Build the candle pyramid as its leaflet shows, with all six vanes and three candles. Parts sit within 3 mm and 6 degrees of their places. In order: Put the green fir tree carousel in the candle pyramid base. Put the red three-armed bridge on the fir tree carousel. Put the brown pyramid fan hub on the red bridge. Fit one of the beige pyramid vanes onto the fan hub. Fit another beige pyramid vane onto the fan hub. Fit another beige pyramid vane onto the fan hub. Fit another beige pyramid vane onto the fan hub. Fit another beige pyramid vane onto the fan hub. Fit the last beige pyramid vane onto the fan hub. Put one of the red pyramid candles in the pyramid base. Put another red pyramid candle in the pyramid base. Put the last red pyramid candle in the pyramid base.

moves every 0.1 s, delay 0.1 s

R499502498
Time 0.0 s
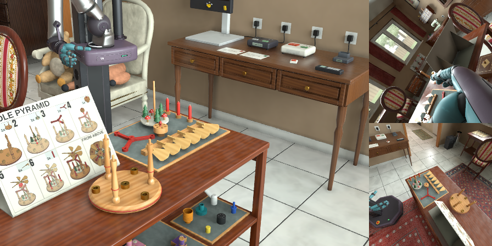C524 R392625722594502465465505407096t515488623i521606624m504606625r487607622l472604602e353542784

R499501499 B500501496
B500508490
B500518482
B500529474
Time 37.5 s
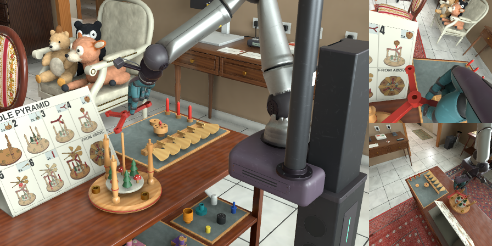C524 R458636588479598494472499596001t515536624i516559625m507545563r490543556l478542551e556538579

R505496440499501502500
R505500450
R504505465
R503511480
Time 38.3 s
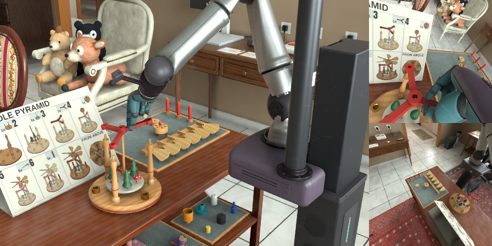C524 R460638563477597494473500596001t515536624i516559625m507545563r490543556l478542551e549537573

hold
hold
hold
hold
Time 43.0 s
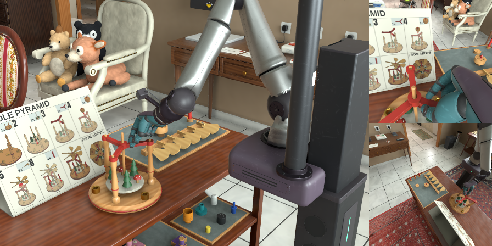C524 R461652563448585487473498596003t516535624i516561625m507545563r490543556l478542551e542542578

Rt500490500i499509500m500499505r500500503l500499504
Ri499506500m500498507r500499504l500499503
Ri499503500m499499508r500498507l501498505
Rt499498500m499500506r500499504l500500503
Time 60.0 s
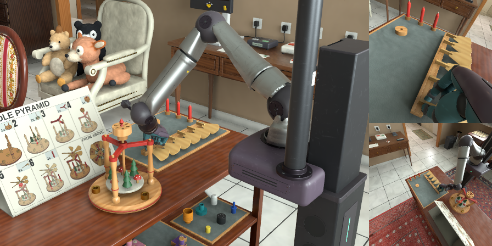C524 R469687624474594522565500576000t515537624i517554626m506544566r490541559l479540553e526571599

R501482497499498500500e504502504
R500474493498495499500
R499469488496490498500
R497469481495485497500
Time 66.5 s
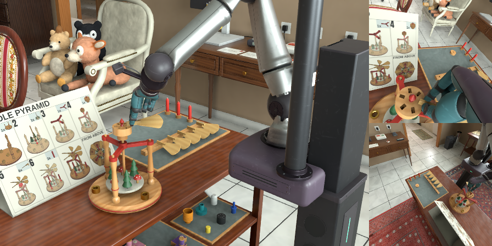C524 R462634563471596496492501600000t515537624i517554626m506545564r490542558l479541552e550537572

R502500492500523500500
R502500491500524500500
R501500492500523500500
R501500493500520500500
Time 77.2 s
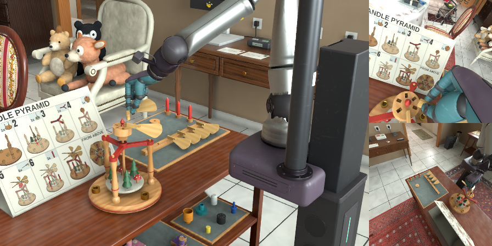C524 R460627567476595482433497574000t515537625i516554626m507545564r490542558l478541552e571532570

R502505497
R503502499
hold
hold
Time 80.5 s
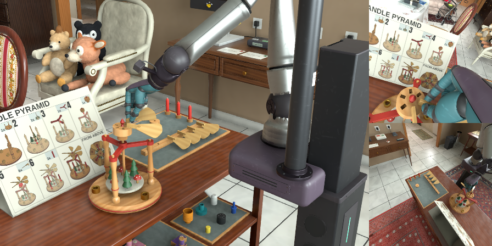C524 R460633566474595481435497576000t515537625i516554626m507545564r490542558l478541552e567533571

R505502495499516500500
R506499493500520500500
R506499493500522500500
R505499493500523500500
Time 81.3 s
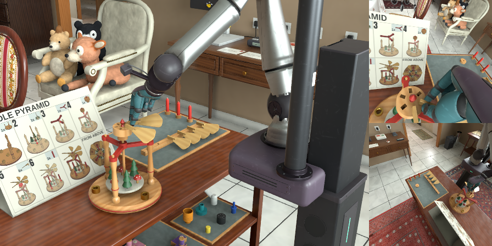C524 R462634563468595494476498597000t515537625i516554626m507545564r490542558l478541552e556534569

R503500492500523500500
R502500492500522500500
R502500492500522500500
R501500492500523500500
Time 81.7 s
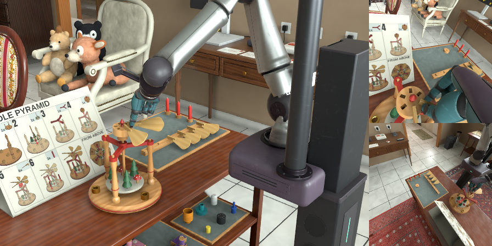C524 R462634561467594502502498600000t515537625i516554626m507545564r490542558l478541552e547537569

R501500492500522500500
R501500493500519500500
R501500495500514500500
R501500497500508500500
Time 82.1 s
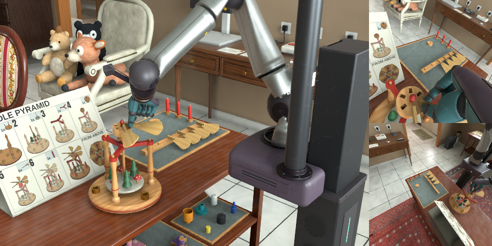C524 R462634559469595510527498596000t515537625i516554626m507545564r490542558l478541552e538540567

hold
hold
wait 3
R501502499
hold
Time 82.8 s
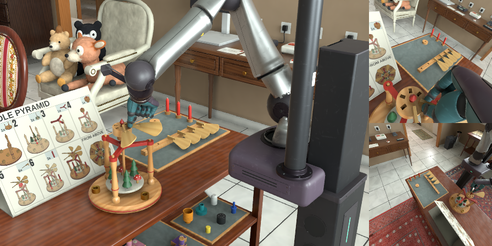C524 R462634559470595512531498595000t515537625i516554626m507545564r490542558l478541552e536541567

Rt502509497i501493498
hold
hold
hold
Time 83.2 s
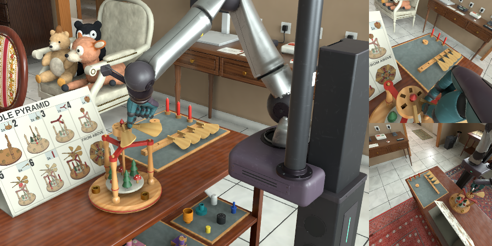C524 R461634559469594512531498595000t515538624i516555626m507545564r490542558l478541552e536541567

Rt501504499i501496499
Rt500500501i500499500
Rt500498500i500502500
Rt500496500i499504500
Rt500491499i498512499m500499503r500500502l500500502
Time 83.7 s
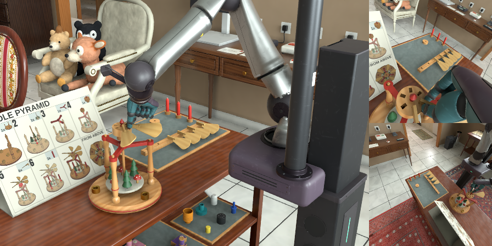C524 R461634559470595512531498595000t515536625i516555627m507545564r490542558l478541552e536541567

Rt500491499i498514498m500499505r500499504
Rt500496499i499508498m500498505l501498503
Rt500501500i500501499m500498504r500500504l501498503
R502497499m500499504r500501503l500500503
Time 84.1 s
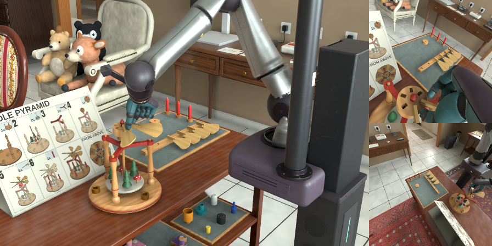C524 R461634559470595512531498595012t515528624i515566625m507544569r490541561l478541555e536541567

R502491499m500500502r500500502l500500503
R503486503500501500500i500498500m500500502r500500502
R506485509500502500500m499501502
R510493520500503500500r500499501l500499501
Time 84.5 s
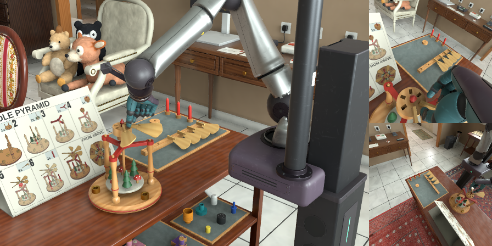C524 R462632559470595512532498595008t515530624i515564625m507542572r490541564l479540558e537541567

R514506532500504501500r500499501
R518518542500505501500m500501501
R521525549499507500500
R523528553499508500500e502510528
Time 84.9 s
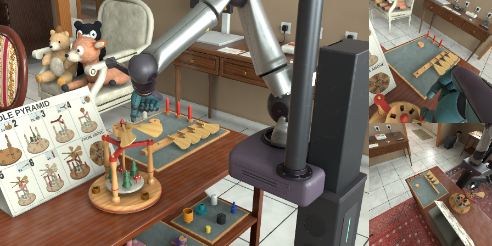C524 R465632568470594513536498593008t515530624i515563625m506543574r490540566l478539559e542539568

R524529555500508500500e500512530
R525529556500507501500
R525529556500507501500
R525529556500508501500
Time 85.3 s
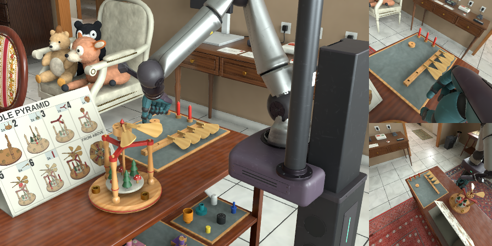C524 R472642587471594515544499590008t515530624i515563625m506544574r490540566l478539559e546540575

R524529556500508500500
R524529556500508500500
R524529556500508500500
R524529556500508501500
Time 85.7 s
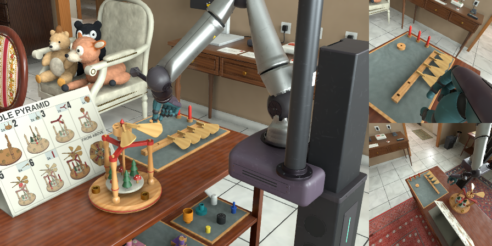C524 R480652607472594518552499586008t515530624i515563625m506544574r490540566l478539559e547542582

R524529556500507501500
R524529556500507501500
R524530555500507500500
R520531551500507500500
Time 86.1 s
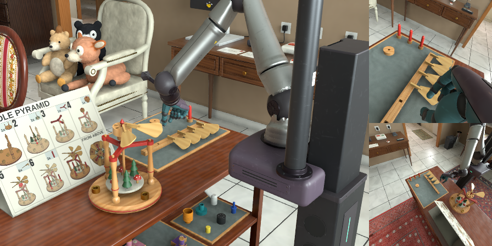C524 R487662626473594520559500581008t515530624i515563625m506544574r490540566l478539559e548547590

R514534543501506500500
R507532532501504501500
R501527519e485535527
R499518509
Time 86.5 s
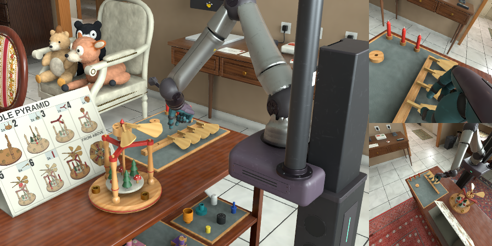C524 R492673642475594521565500576008t515530624i515563625m506544574r490540566l478539559e547555599

R499510503
hold
R500501500500500500500
R501500499
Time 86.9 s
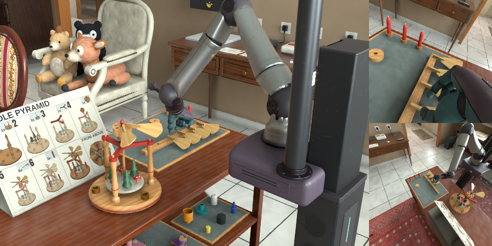C524 R491678645475594522565500576008t515530624i515563625m506544574r490540566l478539559e545559602

hold
R501501499
R500504500
R498510502
R495516504
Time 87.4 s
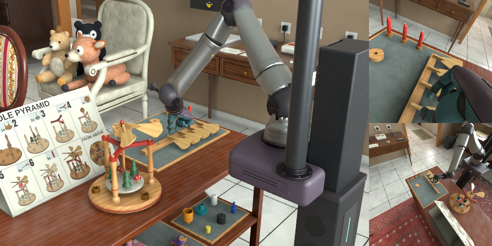C524 R491678645475594522565500576008t515530624i515563625m506544574r490540566l478539559e545559603

R494521505
R495520504
R497517502
R499510501
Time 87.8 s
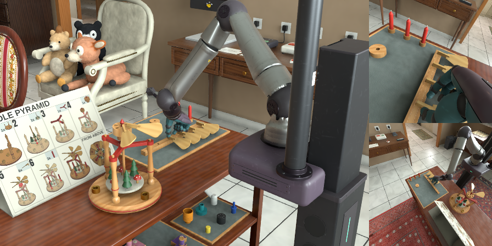C524 R489684646475594522565500576008t515530624i515563625m506544574r490540566l478539559e542564605

hold
hold
Rt500504500i500497500
hold
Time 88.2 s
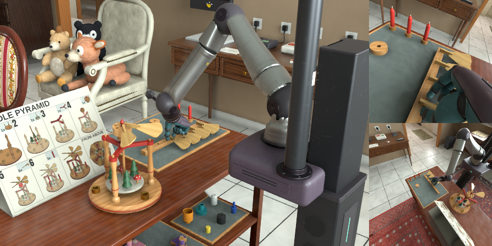C524 R489687647475594522565500576008t515530624i515563625m506544574r490540566l478539559e541566606

Rt500504500i500496500
Rt500504500i500496500
Rt500504500i501496500
Rt500504500i501496500
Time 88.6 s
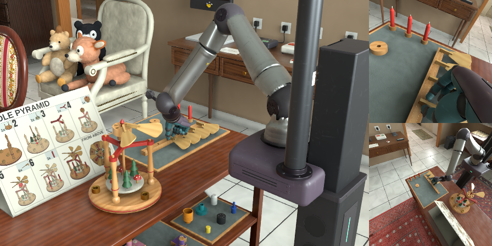C524 R489687647475594522565500576002t515535624i516559625m506544574r490540566l478539559e541566606

Rt500504500i501496500
Rt500499500i500496500
Rt500503499i500497499
Rt501508497i501494497m500500497r500500498l501501498
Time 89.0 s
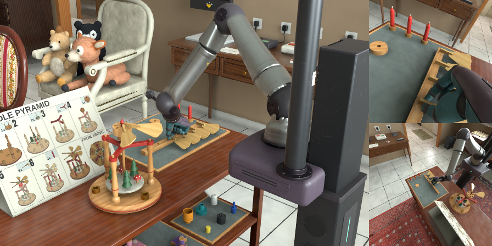C524 R489687647475594522565500576000t515537625i516556626m506544574r490540566l478539559e541566606

Rr500500497
Rt501509498i501494498m500500497l501501497
Rt500507498m500500497r500500497
Rm500500497r500500497l500500498
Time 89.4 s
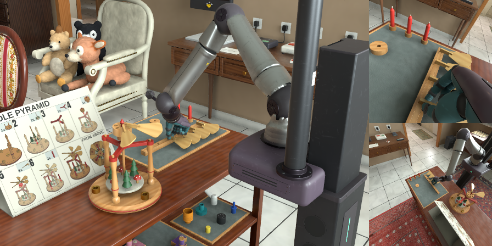C524 R489687647475594522565500576000t515539624i517555625m506544571r491540563l479540557e541566606

Ri501493498m500500497l500500498
Rm500500497r500500497l500500498
hold
R501497499m500500497r499501498l500501498
R501491499
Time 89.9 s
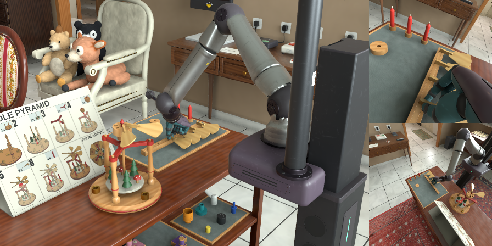C524 R489687647475594522565500576000t515538624i516555625m506544567r491540559l479540554e541566606

R500483497499499500500
R499475493498497501500r500502499
R496471483496494502500
R491468471493490502500
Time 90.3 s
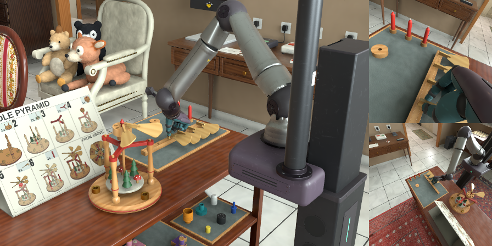C524 R488682646474594521564501576000t515538624i516555625m506544565r490541558l478541553e543563604

R487467460490486502500
R484465454487484502500
R482464450486483502500
R482463449487482501500
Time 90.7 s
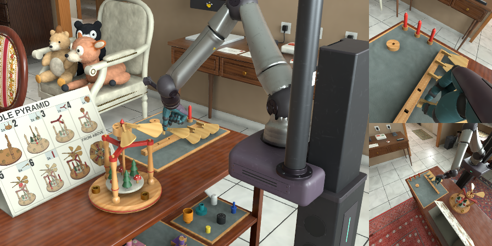C524 R484671634470595507553510584000t515539624i516555625m506544565r490542557l479541553e550553599

R481464448489480501500
R482464449491478500500
R482466451494477500500
R483467454497477499500
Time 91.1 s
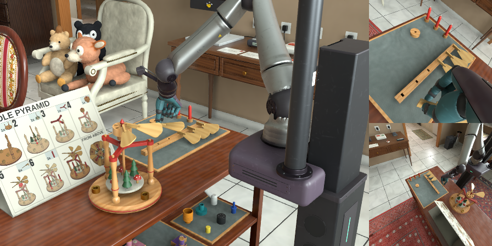C524 R478658616471595488533522592000t515539624i516555625m506544565r490542557l479541553e557545592

R484470456500477500500
R486472459502477500500
R487473461504477501500
R488474463505477502500
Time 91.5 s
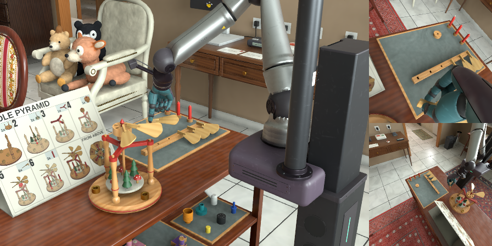C524 R472648601476595479508523597000t515539624i516555625m506544565r490542557l479541553e561541586

R489476465506478502500
R490477466506478503500
R490477468507478504500t502507498
R491478469507478504500
